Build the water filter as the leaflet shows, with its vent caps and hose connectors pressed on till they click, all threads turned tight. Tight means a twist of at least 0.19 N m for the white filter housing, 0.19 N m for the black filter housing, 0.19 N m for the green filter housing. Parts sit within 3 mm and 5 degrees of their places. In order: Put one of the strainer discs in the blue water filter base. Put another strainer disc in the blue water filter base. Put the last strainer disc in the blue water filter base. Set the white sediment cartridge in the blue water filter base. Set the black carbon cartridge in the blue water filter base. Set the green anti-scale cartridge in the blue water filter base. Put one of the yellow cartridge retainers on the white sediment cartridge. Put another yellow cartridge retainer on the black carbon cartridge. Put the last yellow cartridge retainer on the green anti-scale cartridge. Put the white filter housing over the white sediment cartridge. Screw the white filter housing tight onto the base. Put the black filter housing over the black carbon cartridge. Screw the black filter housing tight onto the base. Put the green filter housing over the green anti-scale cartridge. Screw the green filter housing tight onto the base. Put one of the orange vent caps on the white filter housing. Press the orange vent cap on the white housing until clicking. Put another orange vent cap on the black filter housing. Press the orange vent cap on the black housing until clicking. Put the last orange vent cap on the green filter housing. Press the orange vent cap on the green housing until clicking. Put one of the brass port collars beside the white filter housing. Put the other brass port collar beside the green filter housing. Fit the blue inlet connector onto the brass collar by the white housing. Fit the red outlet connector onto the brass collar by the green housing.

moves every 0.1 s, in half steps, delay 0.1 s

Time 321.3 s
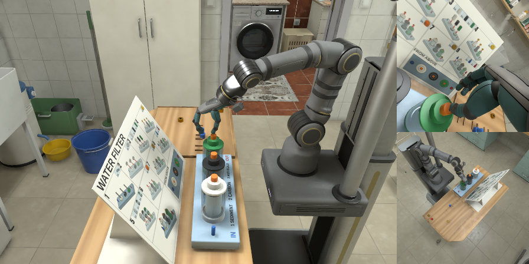C533 R507625443500600499403500526024t512521604i520558606m506558605e606575466

R497508501
R497494503t501499501
R488480508
R475466517t501496501i500503499m500503500
R453468536t501495500i500505499m500505500
R429484555t500496500
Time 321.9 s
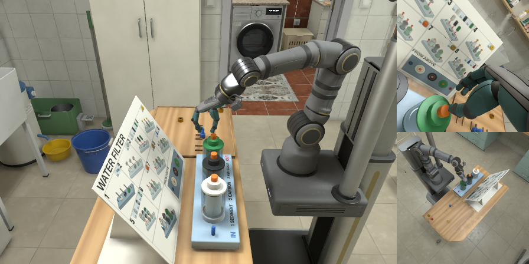C533 R506623444501600500403501526026t513519605i520558606m506558605e606575466

R411508580i500503500
R402526600
R406540615
R412548625
R424552632
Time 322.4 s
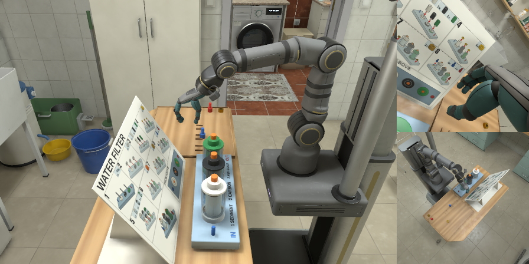C533 R491623458501600500403501526035t513515605i520563605m506563605e594574467

R435554637
R449558641
R459558644
R471562645
R481562647
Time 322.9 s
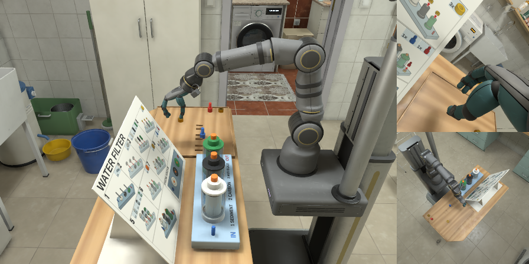C533 R479634483501600500403501525035t513515605i520563605m506563605e581575470

R492564648
R501566648
R509568645
R516570639
R522570625500498500500
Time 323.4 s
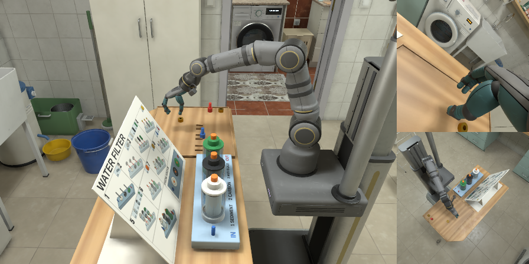C533 R477646511500600500403501526035t513515605i520563605m506563605e572578476

R522566607
R520558577
R514548551
R507532527
hold
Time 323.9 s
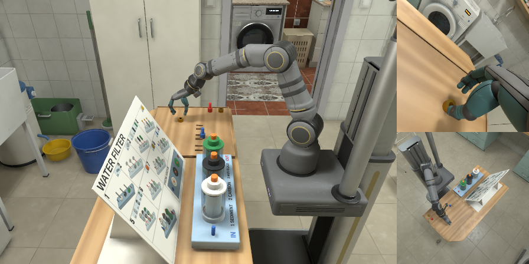C533 R481658530501600500403501525035t513515605i520563605m506563605e567582486

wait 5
R501500498
hold
hold
hold
hold
